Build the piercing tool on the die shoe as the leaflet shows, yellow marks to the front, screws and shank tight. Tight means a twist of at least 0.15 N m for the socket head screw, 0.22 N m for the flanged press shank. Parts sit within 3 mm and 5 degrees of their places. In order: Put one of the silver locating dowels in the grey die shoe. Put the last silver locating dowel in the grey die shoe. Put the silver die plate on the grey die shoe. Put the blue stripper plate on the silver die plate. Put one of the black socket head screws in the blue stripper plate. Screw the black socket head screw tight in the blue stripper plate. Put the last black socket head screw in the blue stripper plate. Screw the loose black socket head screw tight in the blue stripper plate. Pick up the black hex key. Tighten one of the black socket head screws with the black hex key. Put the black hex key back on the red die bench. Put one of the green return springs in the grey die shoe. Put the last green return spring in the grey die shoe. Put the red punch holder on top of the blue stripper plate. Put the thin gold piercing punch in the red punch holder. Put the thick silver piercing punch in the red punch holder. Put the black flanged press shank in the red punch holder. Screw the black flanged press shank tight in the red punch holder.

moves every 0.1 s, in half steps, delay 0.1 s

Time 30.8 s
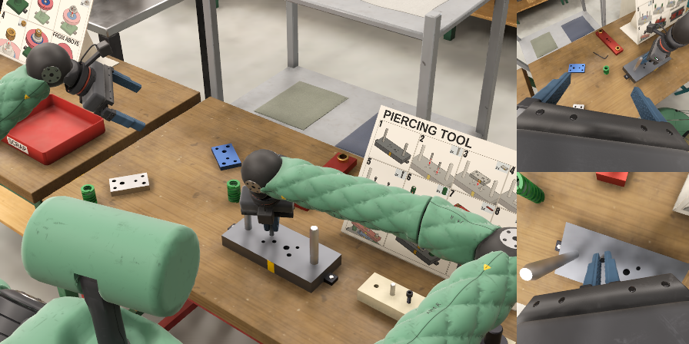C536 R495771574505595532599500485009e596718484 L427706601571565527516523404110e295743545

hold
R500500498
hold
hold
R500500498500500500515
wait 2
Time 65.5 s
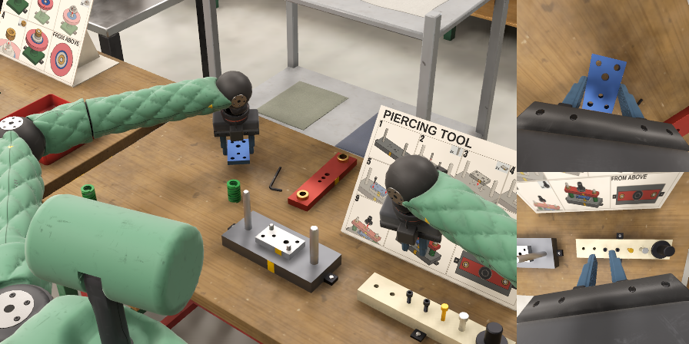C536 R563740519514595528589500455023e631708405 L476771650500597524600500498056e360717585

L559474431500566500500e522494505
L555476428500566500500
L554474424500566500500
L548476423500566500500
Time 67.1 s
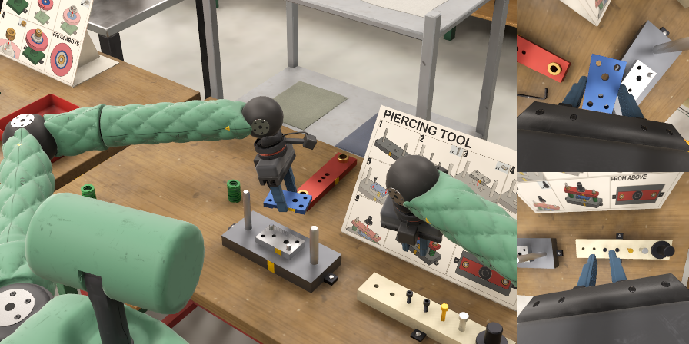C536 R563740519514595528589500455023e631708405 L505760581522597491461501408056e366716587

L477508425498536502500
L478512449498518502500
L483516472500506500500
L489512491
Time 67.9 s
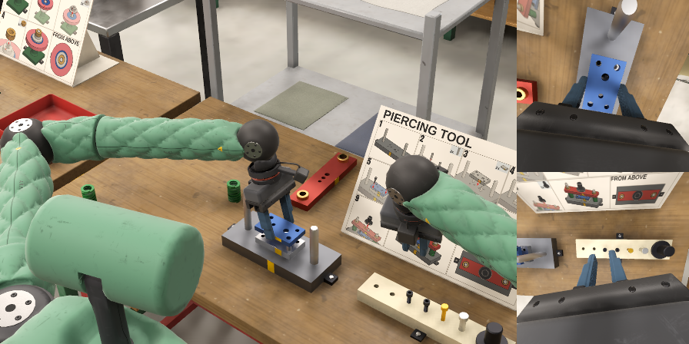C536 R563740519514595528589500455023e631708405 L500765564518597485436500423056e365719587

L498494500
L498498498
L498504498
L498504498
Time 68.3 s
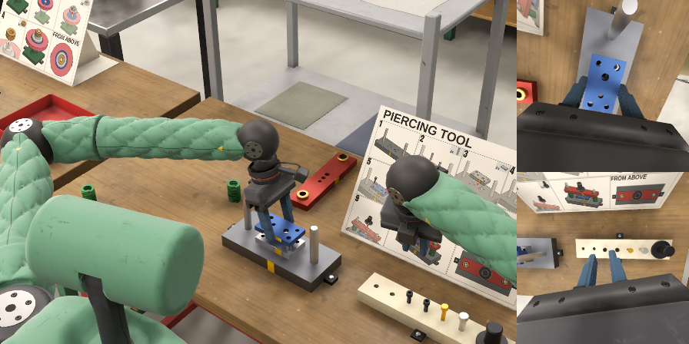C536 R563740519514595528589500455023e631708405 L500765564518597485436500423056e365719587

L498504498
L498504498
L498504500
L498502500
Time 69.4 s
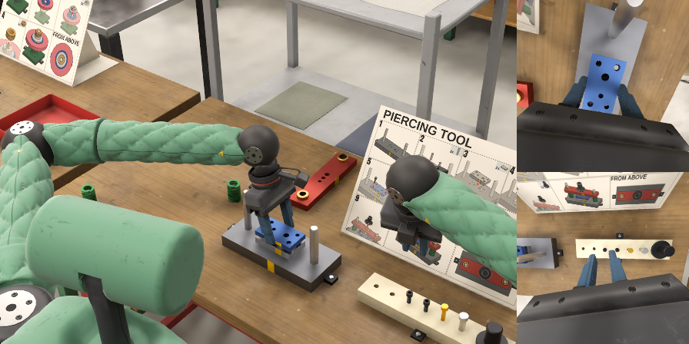C536 R563740519514595528589500455023e631708405 L500768564518597485436500423056e365721587

hold
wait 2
L498500498
L498504498
L498506498
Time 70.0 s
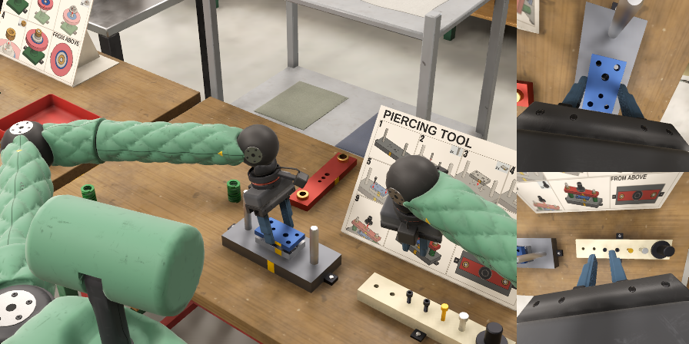C536 R563740519514595528589500455023e631708405 L500768564518597485436500423056e365721587

L498504500
L498502500
hold
hold
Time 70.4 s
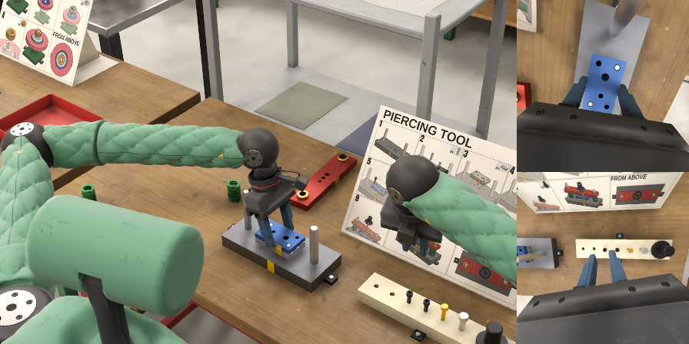C536 R563740519514595528589500455023e631708405 L500770564518597485436500423056e365722587

R498510500496474501503 L498498498502500500514
R498520500490450503500 L498498498502500500512
R500526498488438502500e502524496
R498524498488434502500e502518498 L498496498
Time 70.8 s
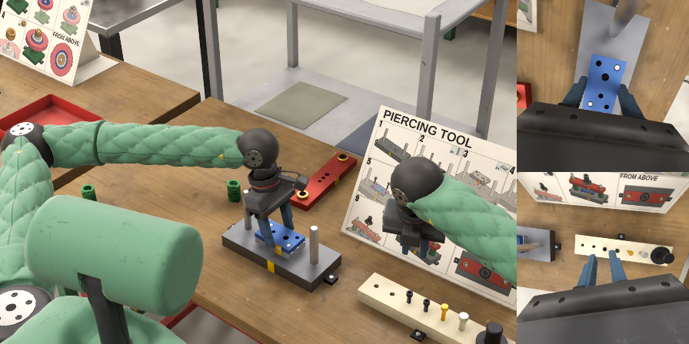C536 R563742519508596526596500471025e632711404 L500770564518597486436500423066e365722587

R496524498488432501500e501520506 L498474498
R496522500488432499500e500520516 L496448500500496500500
R496520500488434499500e499518522 L487420504498480500500
R498522498488432497500e499514522 L473402509498460498500
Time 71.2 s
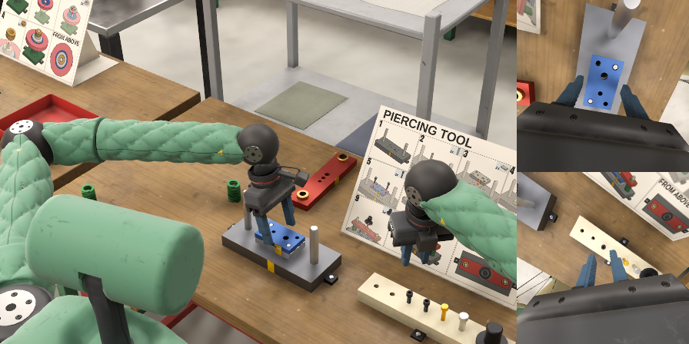C536 R563748519497598519598500519026e632714404 L500765564518597486437500422068e365719587

R498522498489432495500 L450404516500438498500
R496522498491434493500 L429418521500420498500
R496522500491434491500 L414440528499414496500e409476469
R498524500491434491500 L404456530499414496500e404480462
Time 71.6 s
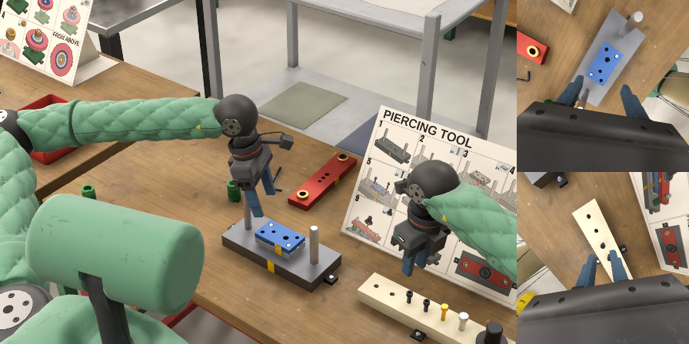C536 R563753518493599508578500563026e632716408 L490747568523597494474500403068e353711583

R498528500493434489500 L397472534500414496500
R500534498495438489500 L395482535500410498500
R500534498497460494500 L397488534500412498500
R500534498498484498500 L397494534502414498500
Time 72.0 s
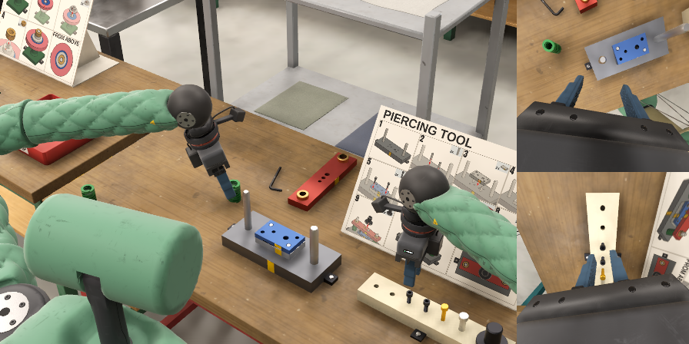C536 R563760519499600501540500592026e631718412 L469740575525596510537500407068e331708574

R500522498 L397498534502414498500e433504457
Re499502506 L399498534502416500500
L408496529502428500500
L425496523502448500500
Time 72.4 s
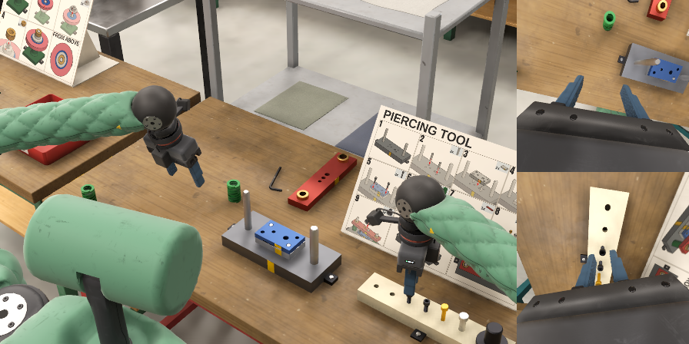C536 R563765519500600500533500594026e631720413 L448740583516596524585499447068e315709564

L443498517502468502500
L458494513502484502500
L479494505
hold
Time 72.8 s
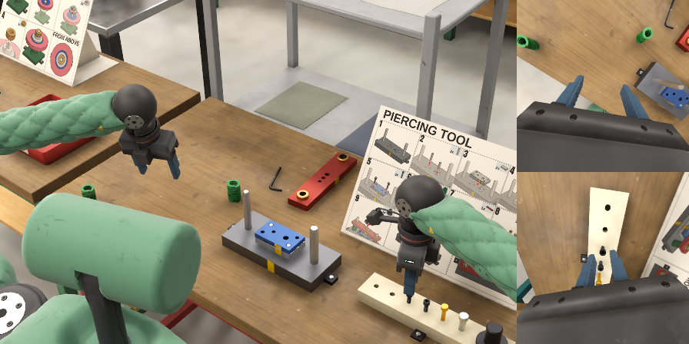C536 R563765519500600500534500594026e631720413 L435740587508595529596500471068e307711558

hold
hold
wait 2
L502496496
hold
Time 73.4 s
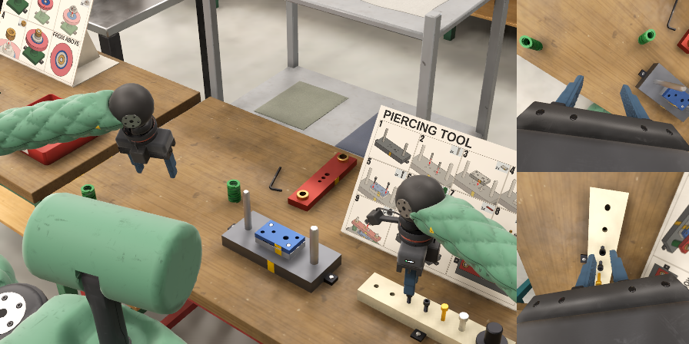C536 R563765519500600500534500594026e631720413 L434740587508595529596500472068e306711557

hold
hold
R500506498 Le507510507
R498516498
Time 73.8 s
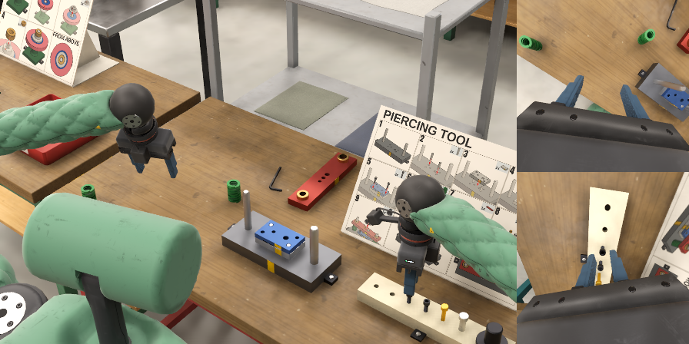C536 R563765519500600500534500594026e631720413 L434740587508595529596500472068e306711557

R498520498
R500514498
R500514496
R500510496
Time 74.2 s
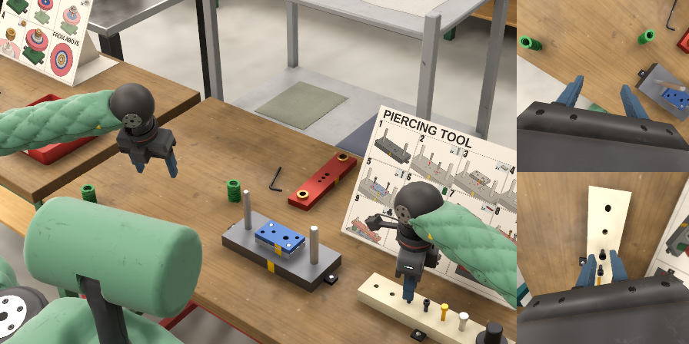C536 R563769519500600500534500594026e631723413 L434739587508595529596500472068e307712558

hold
hold
hold
R500498498500500500474
hold
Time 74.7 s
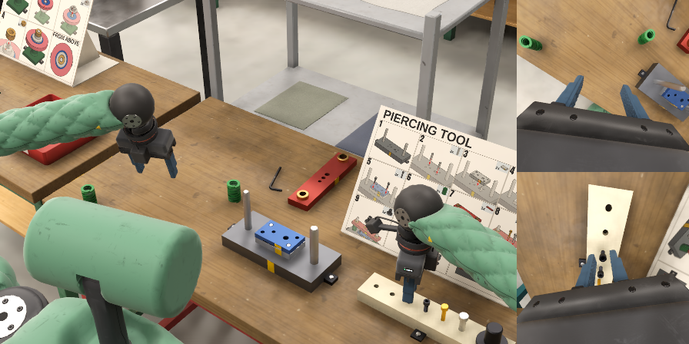C536 R563770519500600500534500594026e631723413 L434740587508595529596500472068e307712557

hold
hold
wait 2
R500474496
R498450502500496500500
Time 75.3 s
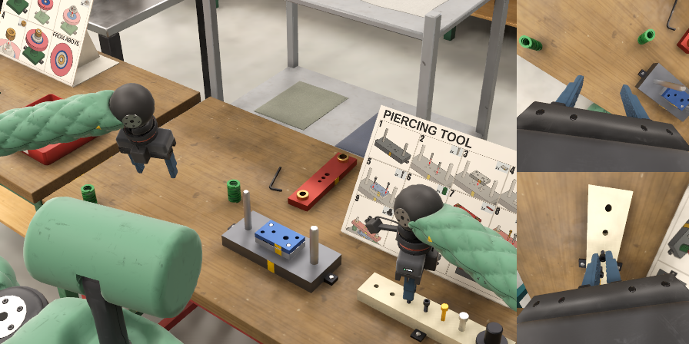C536 R563770519500600500534500594012e631723413 L434740587508595529596500472068e307712557

R483442524500472500500
R466446548500446500500
R454458563500428500500e479484590
R447468568500418500500e472482599
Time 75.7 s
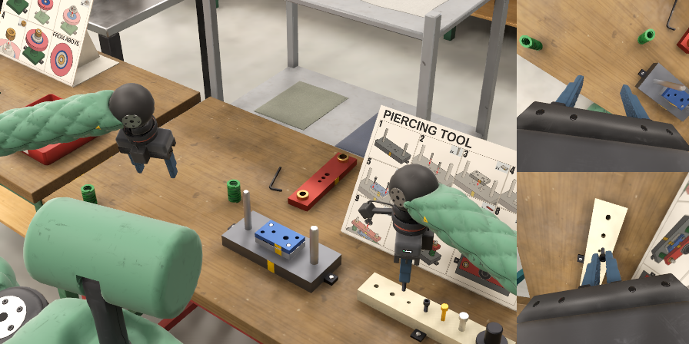C536 R559760524500600500515500599012e630720420 L434739587508595529596500472068e306712557

R445476568500416500500
R445476568502416500500
R444480566502414500500
R440482565502412500500
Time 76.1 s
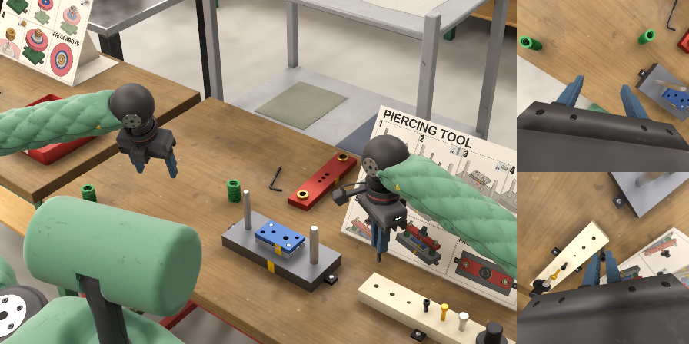C536 R548754539500600499456501590012e624717440 L434740587508595529596500472068e307712558

R438486565500414500500
R436488565500414500500e450498593
R432490560502414500500e449496586
R429492554502414500500
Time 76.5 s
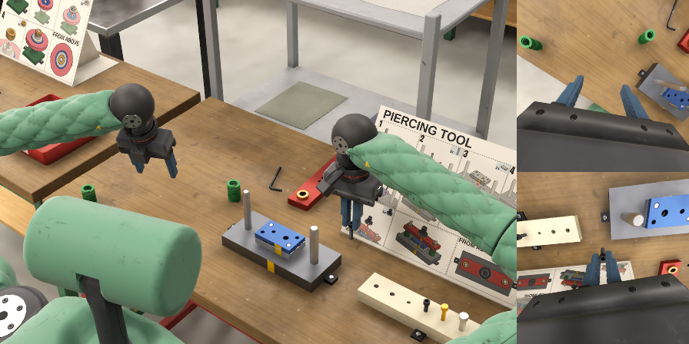C536 R535752553500600499411500546012e615716458 L434740587508595529596500472068e307712558

R424498545502414500500
R421502535502416500500
R426508511502432500500
R437514490500454500500
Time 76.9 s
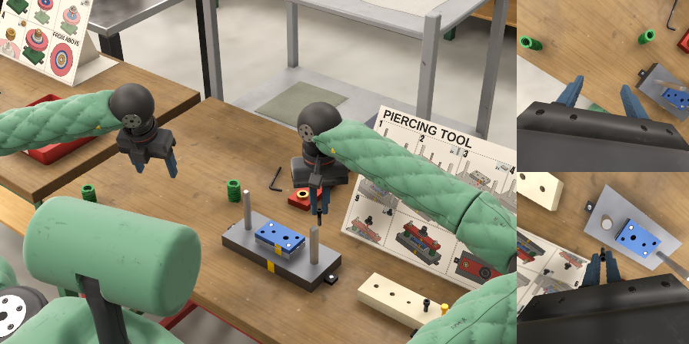C536 R519752564500600499401500485012e605716473 L434740587508595529596500472068e307712558

R458520483500474500500
R480520485
R493512489
hold
